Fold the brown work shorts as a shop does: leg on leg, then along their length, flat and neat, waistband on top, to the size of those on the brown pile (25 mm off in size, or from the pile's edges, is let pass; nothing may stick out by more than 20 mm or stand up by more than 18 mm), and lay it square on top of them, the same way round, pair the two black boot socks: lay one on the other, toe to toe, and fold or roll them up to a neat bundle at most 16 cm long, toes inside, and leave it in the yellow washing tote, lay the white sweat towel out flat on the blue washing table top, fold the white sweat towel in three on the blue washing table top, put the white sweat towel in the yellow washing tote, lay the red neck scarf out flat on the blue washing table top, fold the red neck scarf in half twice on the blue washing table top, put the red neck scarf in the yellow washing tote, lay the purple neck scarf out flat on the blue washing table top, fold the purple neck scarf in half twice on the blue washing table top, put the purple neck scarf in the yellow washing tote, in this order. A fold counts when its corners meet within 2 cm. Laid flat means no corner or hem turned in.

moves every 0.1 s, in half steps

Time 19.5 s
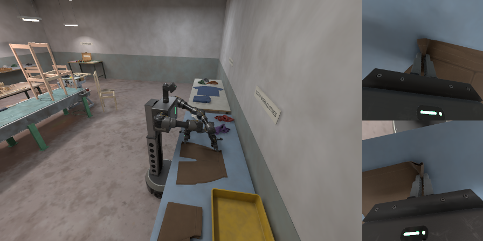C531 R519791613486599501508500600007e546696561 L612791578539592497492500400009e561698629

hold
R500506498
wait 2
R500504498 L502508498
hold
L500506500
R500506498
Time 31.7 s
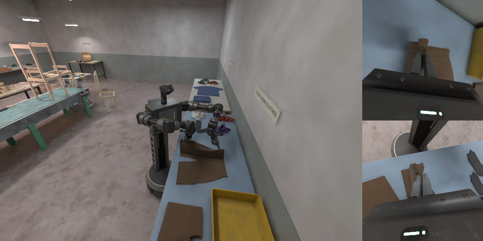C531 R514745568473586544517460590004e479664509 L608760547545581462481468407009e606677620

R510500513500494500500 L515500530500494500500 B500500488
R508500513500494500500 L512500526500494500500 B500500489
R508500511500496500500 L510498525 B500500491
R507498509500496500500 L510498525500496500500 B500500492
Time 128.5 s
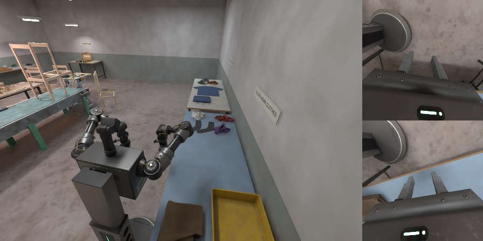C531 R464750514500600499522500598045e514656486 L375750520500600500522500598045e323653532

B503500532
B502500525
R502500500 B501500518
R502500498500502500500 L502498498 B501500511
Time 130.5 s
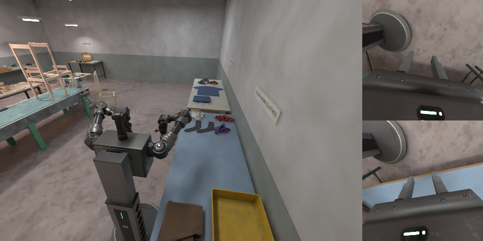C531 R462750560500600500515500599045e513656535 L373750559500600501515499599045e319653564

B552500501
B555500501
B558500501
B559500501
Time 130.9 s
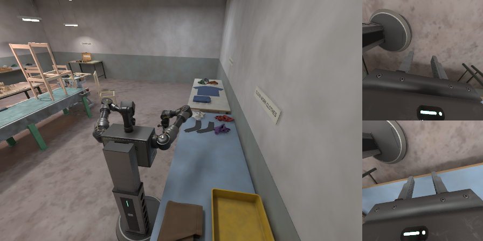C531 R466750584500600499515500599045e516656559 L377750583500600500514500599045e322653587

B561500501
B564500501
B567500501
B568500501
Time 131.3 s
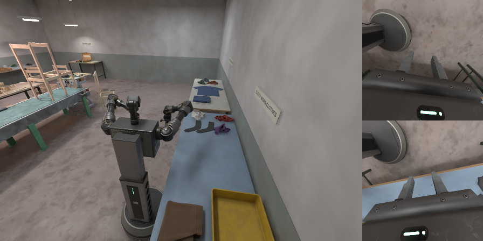C531 R469750612500600500514500599045e520656587 L381749611500600501514499599045e326653614

B569500501
B570500501
B572500501
B574500501
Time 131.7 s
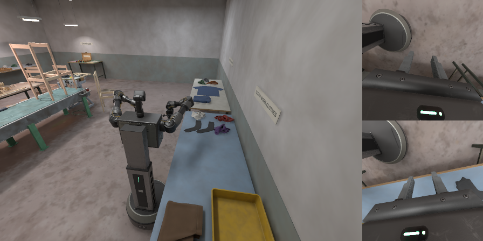C531 R474749642500600500514500599045e524656617 L385749641500600501514499599045e330653644

B573500501
B575500501
B577500501
B576500501
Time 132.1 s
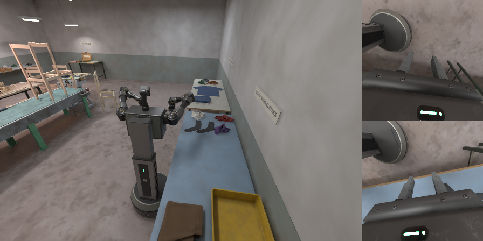C531 R478750675500600499514501599045e528656649 L389750673500600500514500599045e334653676

B578500501
B577500501
B577500501
B577500501
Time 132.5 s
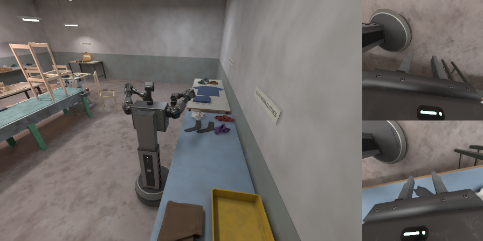C531 R482750708500600499514501599045e533656683 L393750707500600500513500599045e339653709

B576500501
B575500501
B576500501
B575500501
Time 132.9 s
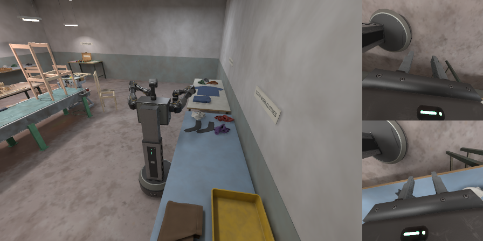C531 R486750741500600500513500599045e537656716 L398749739500600501513499599045e343653741

B572500501
B571500501
B570500501
B569500501
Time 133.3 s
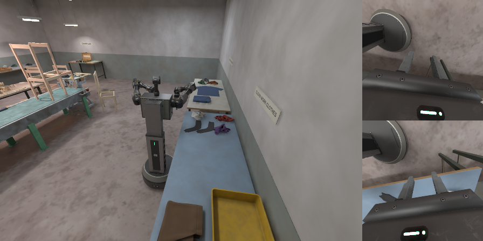C531 R490750771500600500513500599045e541656747 L401749769500600501513500599045e347653772

R500500500 B567500501
B566500501
B563500501
B561500501
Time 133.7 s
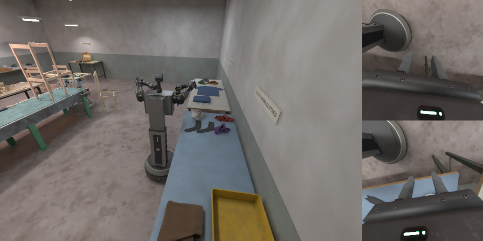C531 R494750799500600499513501599045e544656775 L405750797500600500512500599045e350653800

B558500501
B556500501
B553500500
B550500500
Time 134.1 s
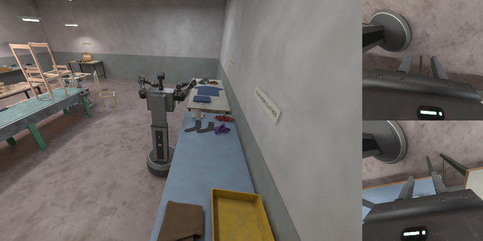C531 R496750823500600499513501599045e547656799 L408750820500600500512500599045e353653823

B548500500
B544500501
B542500501
B538500501
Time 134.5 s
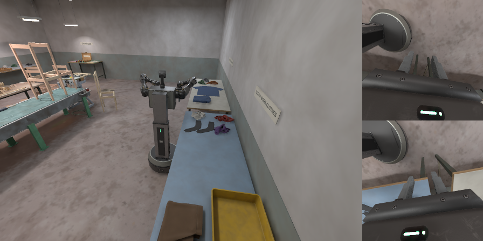C531 R499750842500600499512501599045e550656819 L410750839500600500512500599045e356653843

B534500500
B532500500
B528500500
B524500501
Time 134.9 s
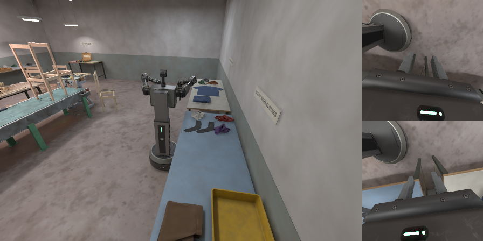C531 R500750855500600499512501599045e551656833 L411750852500600500512500599045e357653856

B521500500
B518500500
B514500500
B510500500
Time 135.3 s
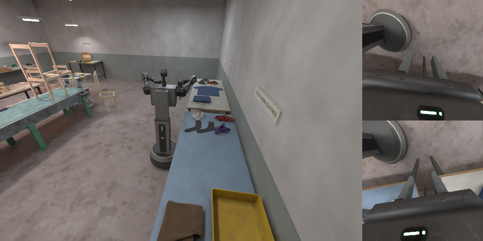C531 R501750862500600499512501599045e552656841 L412750859500600500512500599045e358653864

B506500499
hold
B501500496
B500500491
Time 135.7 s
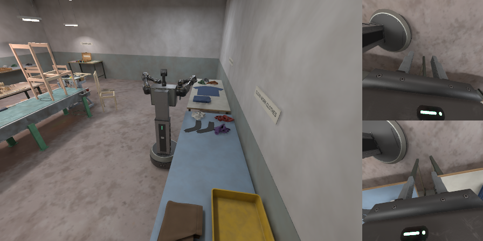C531 R501750862500600499513500599045e553656842 L413750860500600500512500599045e358653866

B501500485
B501500479
B501500473
R502500500 L502500500 B502500466
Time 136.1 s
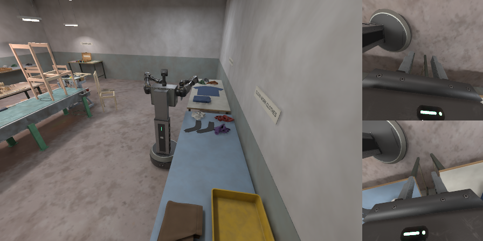C531 R509750859500600499519501598045e558656836 L420750863500600500519500598045e365653871

B503500461
B503500456
R502500500 B502500450
R502500498 L502500500 B503500446
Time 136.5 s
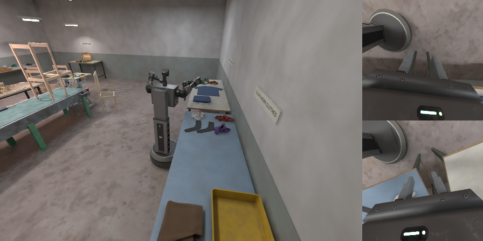C531 R524750850500600499533501594045e568656821 L436750866500600500533500595045e382653881

B504500440
B504500437
B504500432
B504500429
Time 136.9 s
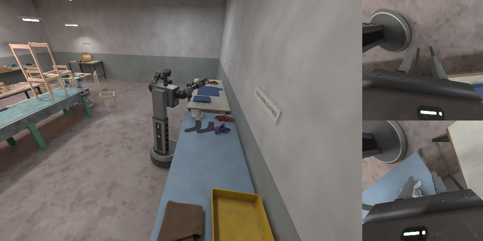C531 R541750834500600499550501586045e579656798 L459750867500600500550500586045e408653892

B504500425
B504500422
B505500418
R502500498 B505500417
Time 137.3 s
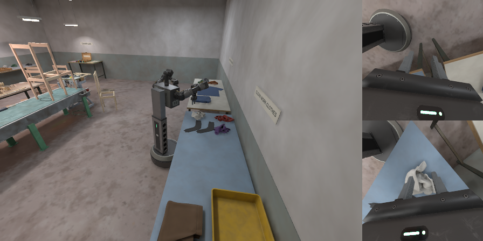C531 R558750810500600499569500572045e587656767 L486750861500600500569500572045e441653898

L502500500 B505500416
B505500415
L500498498 B505500415
B505500414
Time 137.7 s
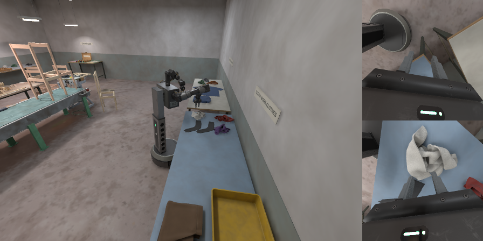C531 R570750781500600499585501552045e586656732 L513750849500600500585500552045e479653896

B505500414
B505500413
B505500416
B505500417
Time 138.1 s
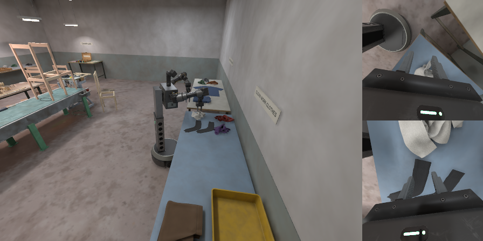C531 R573750750500600499596501529045e577656699 L536750830500600500596500529045e515653884

B505500419
B505500423
B505500424
L498500500 B504500429
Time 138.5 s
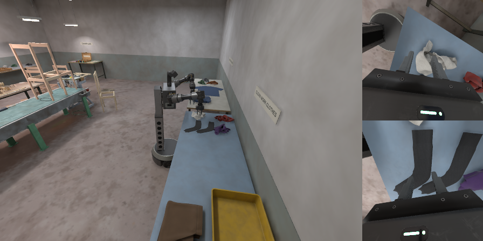C531 R570750722499600500600501506045e561656671 L551750809500600500600500506045e544653866

B504500432
B504500437
R498498502 B504500441
B503500446
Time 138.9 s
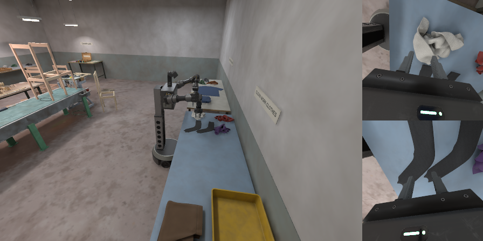C531 R562750700499600500599500487045e544656651 L560750789500600500599500488045e564653846

B503500451
B503500456
B503500462
L500500502 B502500468
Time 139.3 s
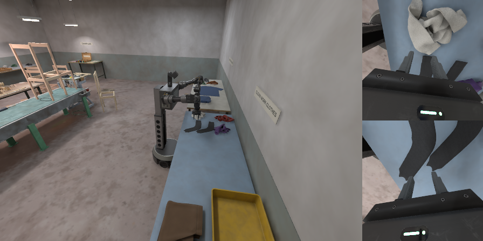C531 R555750687499600500597500475045e529656639 L564750775500600500597500475045e576653829

R500500502 B502500474
B501500480
B501500486
R502500502 L498500502 B500500493
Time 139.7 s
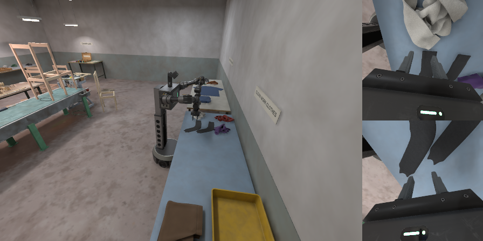C531 R551750681499600500595500469045e522656635 L565750769500600500595500470045e581653821

hold
hold
hold
hold
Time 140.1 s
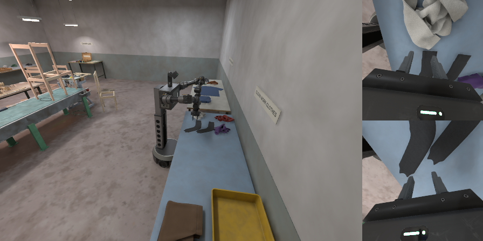C531 R551750681499600500595500469045e522656635 L565750769500600500595500470045e581653821

hold
R500502500500502500500 L504500497
R502504500500504500500 L509502494
R506508499500508500500 L517506491
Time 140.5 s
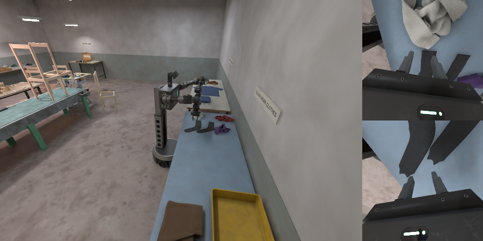C531 R552750681499600500595500467045e522656635 L566750768500600500595500470045e581653821

R508512499500510500500 L526510486500500498500
R512518496500514500500 L537512478
R514522496500520500500 L546516472499498496500
R515526496500524500500 L555520467
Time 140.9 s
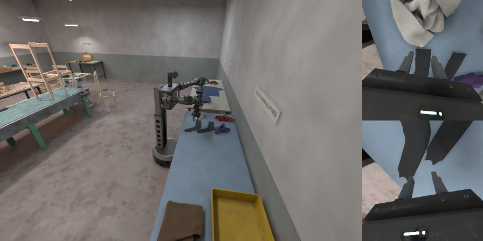C531 R554754681499600500590501457045e523659635 L574753764502600500595498470045e582656818

R518530497500528498500 L561524464499498496500
R520534497500530498500 L567528463497498496500
R520536497500530500500 L569532461497498494500e505522465
R519534495500528500500 L569532461
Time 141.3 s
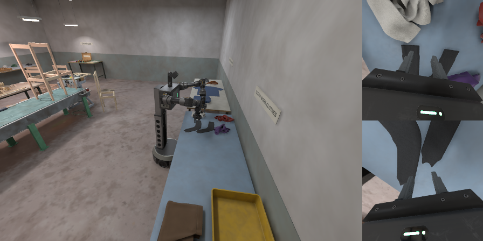C531 R558761680499600500579501439045e525665636 L588759756504600499596495472045e583661812

R519534495500528498500 L567532461499498496500
R517534495500530498500 L565532461
R517532495500528498500 L567532461
R520530497500526500500 L567532463500498500500
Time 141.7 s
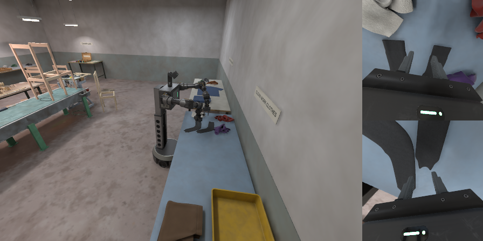C531 R562768679500600500565500424045e527671637 L602766748505600499596495473045e583667802

R520526497500524500500 L569532463500498502500
R520526497500524500500 L567534461
R517528495500524498500 L565536461501500504500
R515536496500526500500e507526505 L557544467501498504500
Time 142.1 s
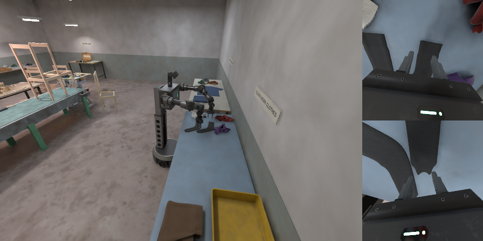C531 R566774678500600500550500414045e529676639 L616773740501600500596499473045e581676787

R514542496502526500500e507526507 L546550472501498504500
R508548499500522500500 L528556483
R502552500500516498500 L511554490
R498548502 L502550498
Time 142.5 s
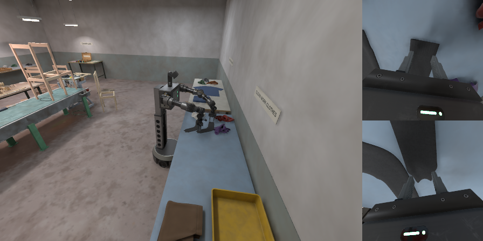C531 R567785678500600500537500407045e530683641 L620784737500600500597500474045e575689774

R500536500500504500500 L500538500
R500524500500502500500 L500526500500500500500
R500514500 L500514500
R500506500 L500508500
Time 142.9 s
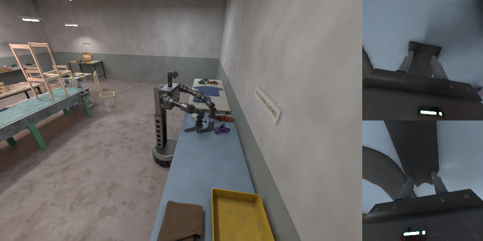C531 R567789678500600500536500407045e530688641 L621789737500600500597500474045e573695771

hold
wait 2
R500500500 L500500500
R500504500 L500504500
R500506500 L500506500
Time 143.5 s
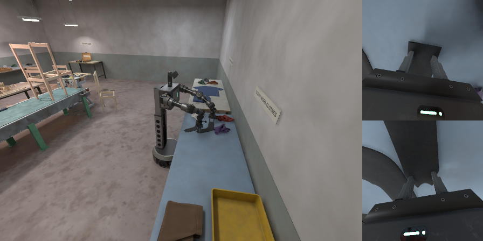C531 R568790678500600500536500407045e530688641 L621790737500600500597500474045e573696771

R498506500 L498506500
R498506500 L500506500
R498506500 L500506502
R500506500 L500506500
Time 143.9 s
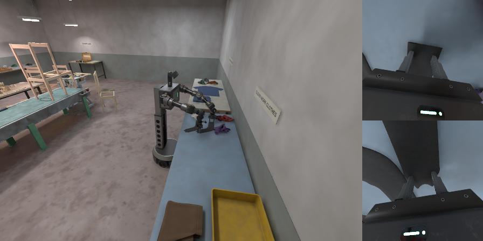C531 R567791678500600500536500407045e530689641 L621791737500600500597500474045e572697770

R500506500 L498508500
L498506500
hold
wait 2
R500502500500500500495 L500504500500500500495
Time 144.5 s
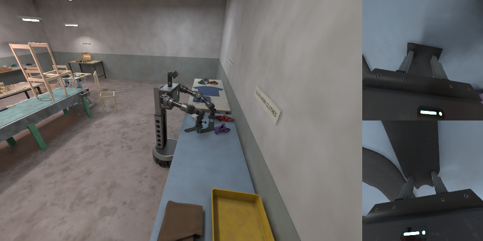C531 R567792678500600500536500407045e530690642 L621792737500600500597500474045e572698770

R500504500
R500506500
L500506500
R500506500
hold
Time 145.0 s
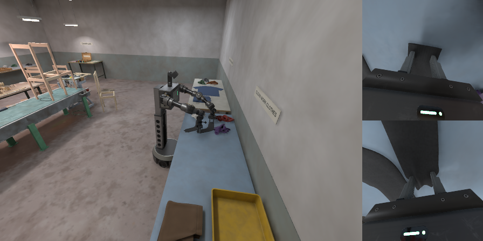C531 R567792678500600500536500407040e530690642 L621792737500600500597500474040e572698770

R500506500500500500494 L500506502500500500494
hold
hold
hold
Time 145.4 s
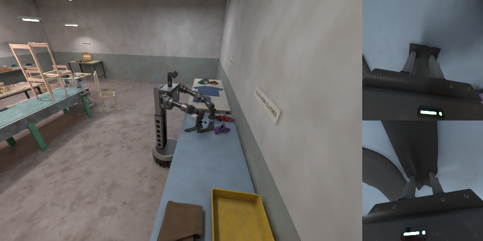C531 R567792678501600500536500407035e530690642 L621792737500600500597500474035e572698770

R500506500500500502494 L500508500500500500494
hold
L500506500
hold
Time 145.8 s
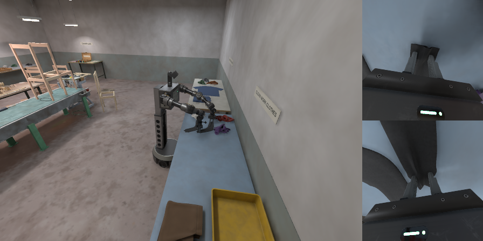C531 R567792678500600500536500407029e530690642 L620792737500600500597500474029e572698771

R500508500500500500494 L500506500500500502494
R500506500
L500508500
hold
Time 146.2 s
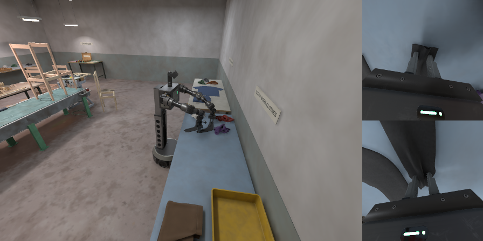C531 R567792678500600500536500407023e530690642 L620792737500600500597500474023e572698770

R500506500500500500494 L500506502500500500494
hold
hold
hold
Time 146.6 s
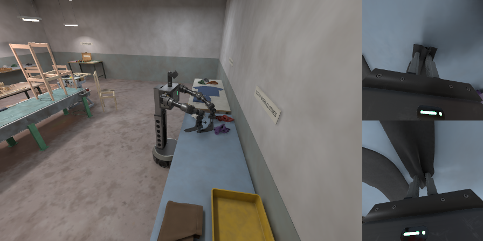C531 R567792678501600500536500407018e530690642 L620792737500600500597500474017e572698771

R502508500500500502494 L500508500502500500494
hold
R500506500 L500506500
hold
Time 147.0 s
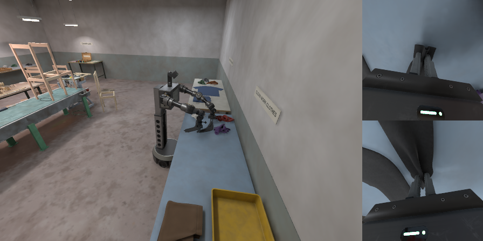C531 R567792678500600500536500407012e530690642 L621792737500600500597500474012e572698770

R502506500500500500496 L500508500500500502497
L500508500500500500497
L500506500500500500497
hold
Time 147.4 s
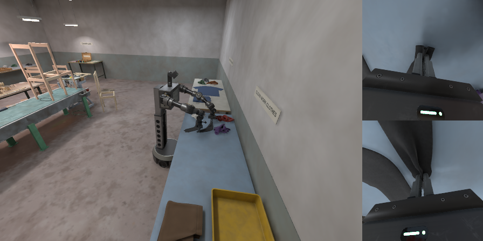C531 R567792678500600500536500407007e530690642 L621792737500600500597500474005e572698770

R500508498500500500495
hold
R500506498 L500508500
L500508500500500500490
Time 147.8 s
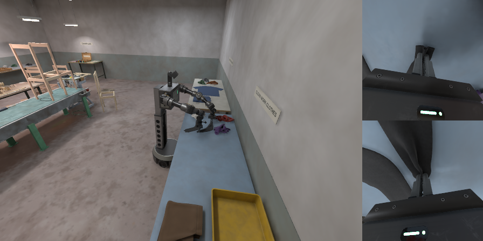C531 R567792678501600500536500407004e530690642 L621792737500600500597500474005e571698770

hold
L500506502
hold
hold
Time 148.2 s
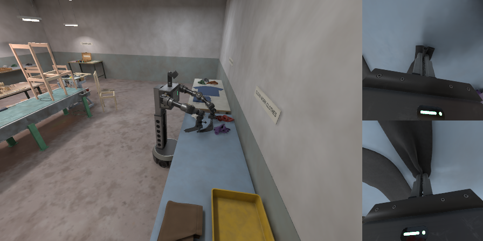C531 R567792678501600500536500407004e530690642 L621792737500600500597500474004e572698770

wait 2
R500504500 L500504500
R500502500 L500500500
R500494498 L500494502
R498484498 L498484502
R496474501 L496474503
